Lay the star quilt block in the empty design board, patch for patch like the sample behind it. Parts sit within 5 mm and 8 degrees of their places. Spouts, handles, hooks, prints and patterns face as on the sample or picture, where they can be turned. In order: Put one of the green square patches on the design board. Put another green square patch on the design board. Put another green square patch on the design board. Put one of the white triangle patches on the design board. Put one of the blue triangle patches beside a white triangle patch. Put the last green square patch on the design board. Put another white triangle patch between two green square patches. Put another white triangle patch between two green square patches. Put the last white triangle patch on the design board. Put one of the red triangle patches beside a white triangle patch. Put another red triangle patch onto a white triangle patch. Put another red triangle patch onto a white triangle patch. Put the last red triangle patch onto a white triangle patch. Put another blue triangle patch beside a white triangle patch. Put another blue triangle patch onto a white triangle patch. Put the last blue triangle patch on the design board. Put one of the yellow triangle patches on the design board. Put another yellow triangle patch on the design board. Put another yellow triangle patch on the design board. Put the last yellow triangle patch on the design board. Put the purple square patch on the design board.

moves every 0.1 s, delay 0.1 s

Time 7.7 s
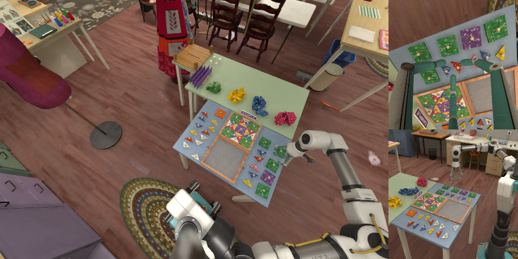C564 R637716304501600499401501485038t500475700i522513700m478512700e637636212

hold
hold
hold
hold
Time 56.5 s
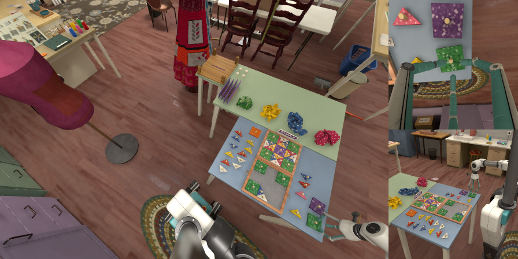C564 R685743217500600500540500408038t500475699i522513700m478512700e624653149

R495500503 B500500500
R495505504500499500500
R495511504
R496514504500499500500
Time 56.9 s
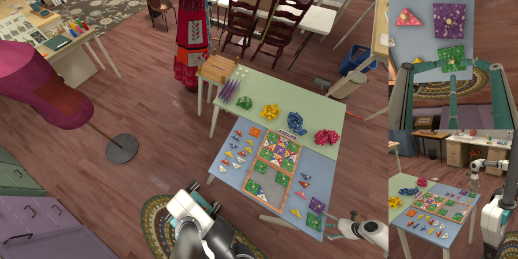C564 R684744218500600500541500409038t500475699i522513700m478512700e624653149

R496513503
R497510502
R497506500
hold
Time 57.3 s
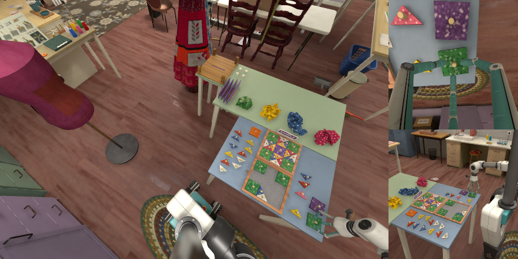C564 R684748219500600500541500409038t500475699i522513700m478512700e625654150

hold
hold
R499507499t500503500i497498500m502499500
R501513498t500508500i492496500m507496500
R500515498t500512500i489494500m510494500
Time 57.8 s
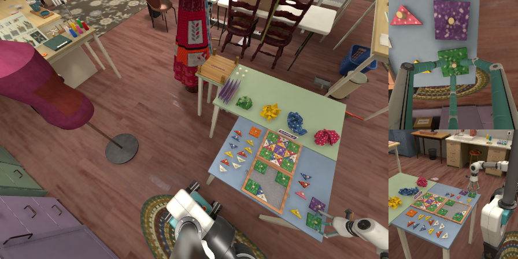C564 R684749219500600500541500409037t500475699i522513700m478512700e625654150

R500512498t500511500i490494500m510494500
R498507499t500504499i494496498m506497498
Rt500501500i499499500m501499500
Rt500502499i498499499m502499499
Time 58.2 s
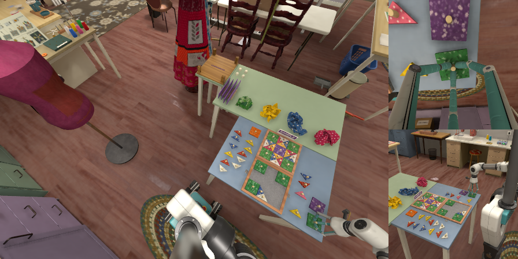C564 R684753219500600500541500409010t500488699i510506699m490506699e626655151

R498501500t500505499i494497499m506497499
Ri494497498
Rt500504499i494497498
Rt500504499m506496498
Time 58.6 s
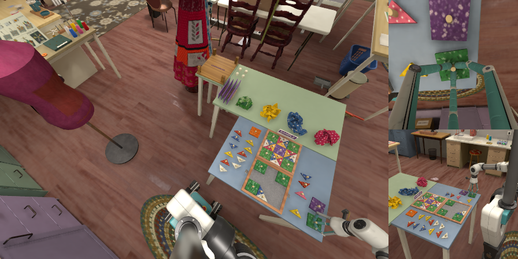C564 R684754219500600500541500409008t500490699i509505699m491506699e626655152

R498499500i494496498
R498490499
R497478500
R494464502
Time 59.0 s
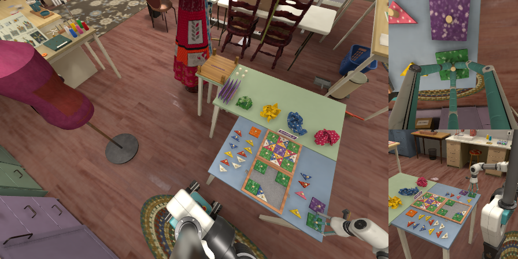C564 R684753219500600500541500409008t500489699i509505699m491505699e625655151

R488456505
R477459512500501500500
R464469519
R452483526499502500500
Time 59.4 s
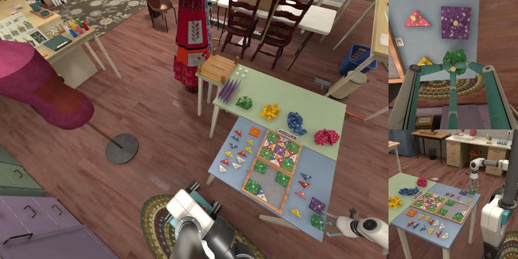C564 R680739222500600501541500409008t500489699i509505699m491505699e624653149

R444492531499503500500
R440498534e509495514
R439500534500503501500e510494517
R439500534e511493521
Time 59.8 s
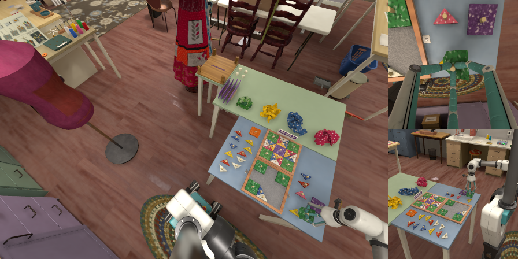C564 R661736232501600500538499408008t500489699i509505699m491505699e624653148

R439501533501503501500
R442504532
R447508529500503501500
R459513522
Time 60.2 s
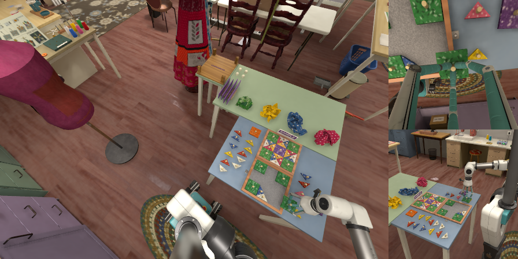C564 R643736242501600500536500407008t500489699i509505699m491505699e626651153

R472517515
R485517507
R493514502
R497508500
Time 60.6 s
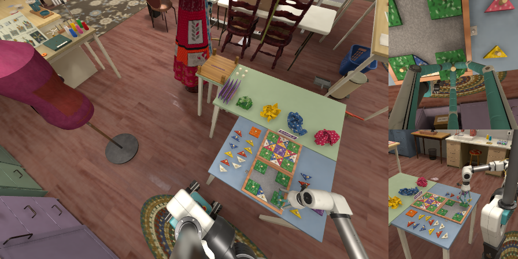C564 R632742248500600500534500406008t500489699i509505699m491505699e629651159

hold
hold
hold
hold
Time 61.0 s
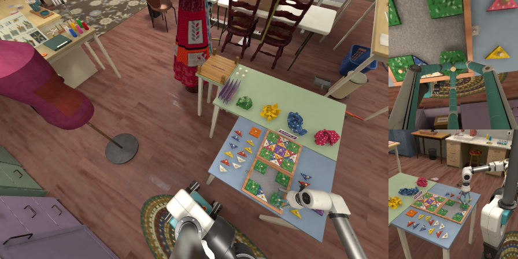C564 R632743248500600500534500406008t500489699i509505699m491505699e630652159

hold
R499501500
hold
hold
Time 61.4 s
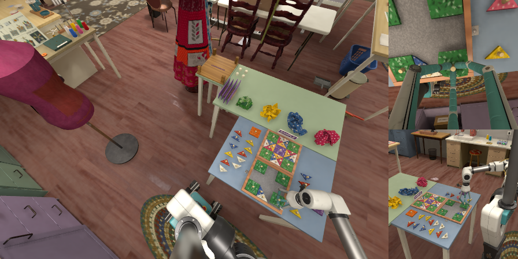C564 R632743248500600500534500406008t500489699i509505699m491505699e630652159

R499500500
hold
hold
R499507500
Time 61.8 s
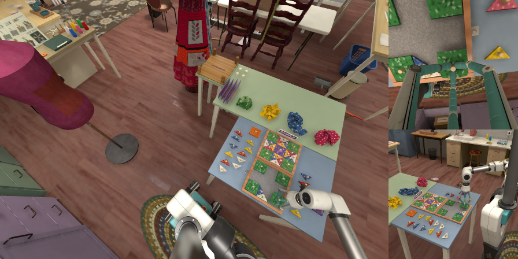C564 R632743248500600500534500406008t500489699i509505699m491505699e630652159

R499514500500501500500
R499519499
R499518498e504502510
R499515497
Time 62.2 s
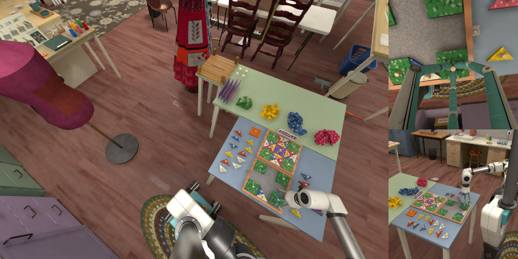C564 R633748248500600500533500406008t500489699i509505699m491505699e630652160

R499511497m507497498
R498508497
hold
hold
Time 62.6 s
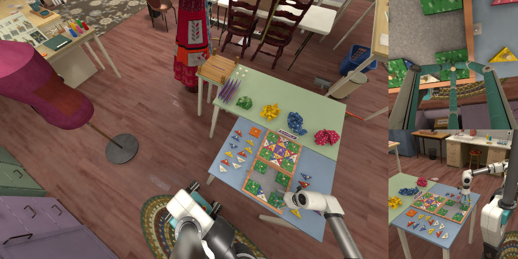C564 R633751247500600500533500406008t500489699i509505699m491505699e630653160

R498500500
hold
Rt500503499i495497498m505498498
Rt500501500i498499500m502499500
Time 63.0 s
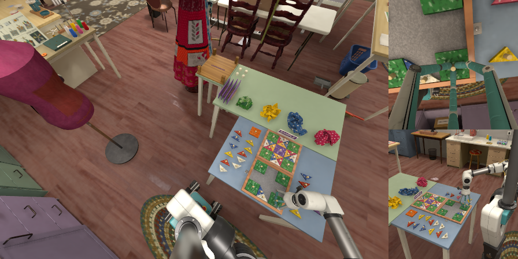C564 R633752247500600500533500406008t500489699i509505699m491505699e630653160

Rt500499500i501500500m499500500
Rt500499500i501501500m499501500
R498497500t500498500i502501500m498501500
R498491500t500497500i502501500m498501500
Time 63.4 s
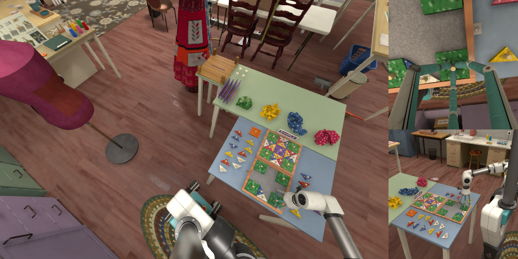C564 R633751247500600500533500406011t500488699i511505700m490506700e630653160

R496485502t500494500i505503500m495503500
R490481508t500489500i509506500m491505500
R483480515i509506500m491505500
R472485526500501499500t500494500
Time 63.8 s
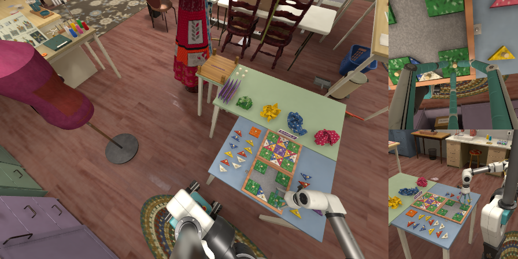C564 R631746249500600500533500406029t500478699i518510700m482510700e630652160

R463491535e514492547
R456497542500501500500e515493558
R453499545500501500500e514493562
R452501546e511495565
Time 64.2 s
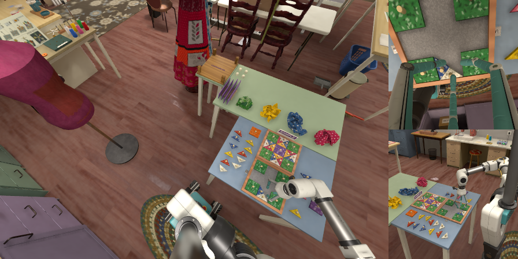C564 R619744261501600500532500405038t500475699i522513700m478512700e634649173

R452500546500501500500e508497565
R451500546e504498566
R451501545500502500500e500500566
R452500545e496501565
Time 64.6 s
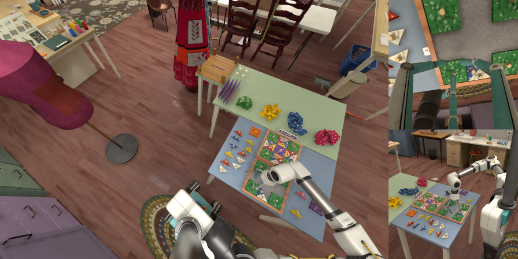C564 R603743276501600500531499405038t500474699i522513700m478512700e636646194

R452501545e492503565
R453504544501501501500e488505563
R455506543
R461509536501501500500
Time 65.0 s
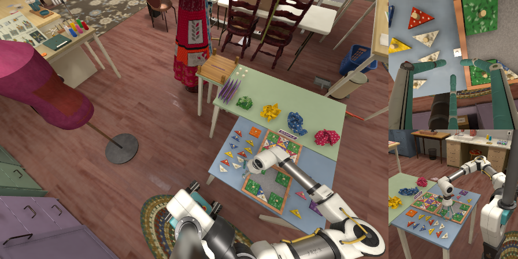C564 R587744292500600500529499404038t500474699i522513700m478512700e634646218

R469512528501501500500
R481513517
R490511508
hold
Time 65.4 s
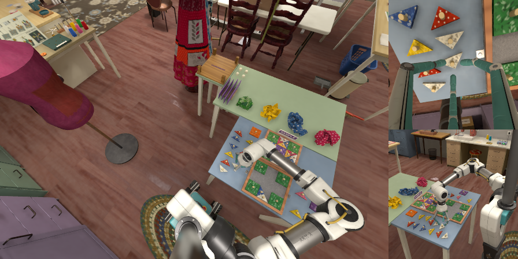C564 R578748301500600500528500404038t500474699i522513700m478512700e630648232

R498503500500500500500
hold
hold
hold
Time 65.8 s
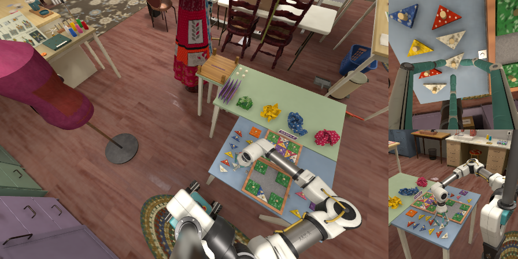C564 R577749301500600500528500404038t500474699i522513700m478512700e629649233

R499507500t500505500i495497500m505497500
R500514500t500511500i490494500m510494500
R500516500t500512500i489494500m511494500
R499513500t500502500i497499499m503499499
Rt500506498i492496497m508496497
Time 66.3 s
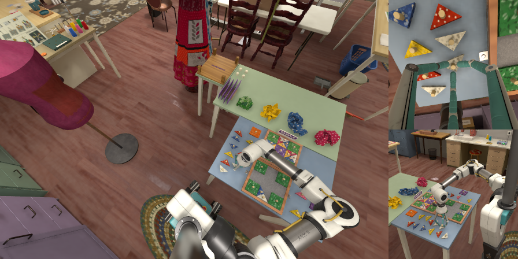C564 R578751301500600500528500404021t500483699i515508700m486508700e629651234

R498504499t500504500i497498500m502499500
Rt500504499i496497499m504497499
Rt500503499i495497498m505497498
Rt500505499i494496498m507496498
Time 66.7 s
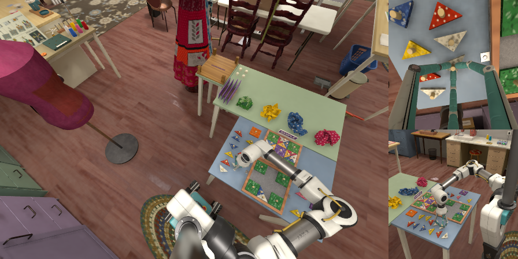C564 R578754301500600500528500404010t500488699i509506699m491506699e629652234

Rt500505499
hold
R499500500i494497498
R499494500m506497498
R499486500
R500475499500497500500
R502469497500493500500
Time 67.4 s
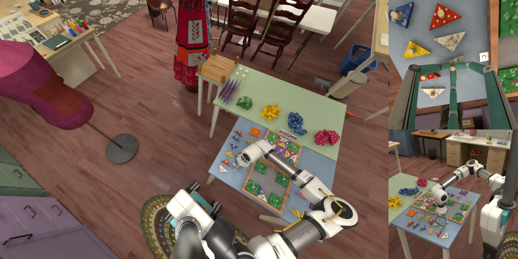C564 R578752301500600500528500404008t500489699i509505699m491505699e629651234

R509471493500484500500
R516478489500475500500e506491481
R523488486500466500500
R528495484500460500500
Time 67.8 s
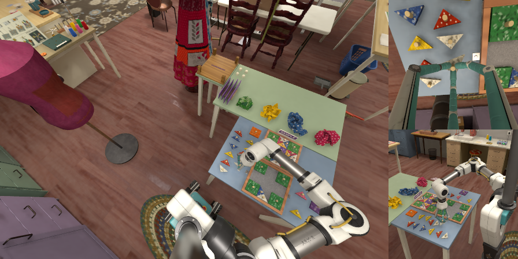C564 R581742299500600500544500410008t500489699i509505699m491505699e631646229

R530499482499457500500
R531500482499455499500
R530501482500455499500
R530501483500455499500e506505473
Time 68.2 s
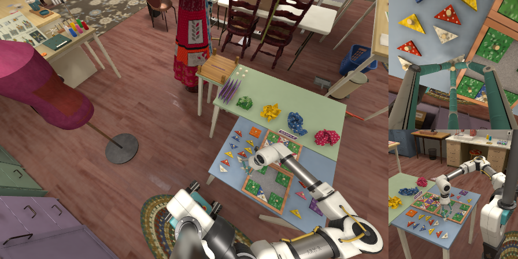C564 R592741294500600500581500442008t500489699i509505699m491505699e634646218

R528504483500457500500e505504474
R526508485499461500500
R519514488499470500500
R513518492500480499500
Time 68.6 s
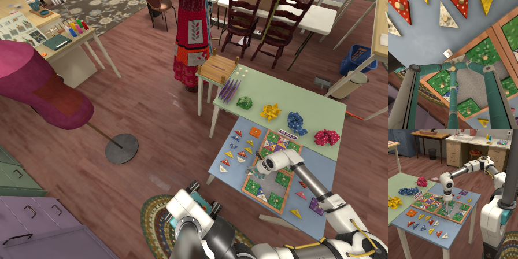C564 R602742288500600500599500489008t500489699i509505699m491505699e636647208

R506517496500489499500
R501513498
R499508500
hold
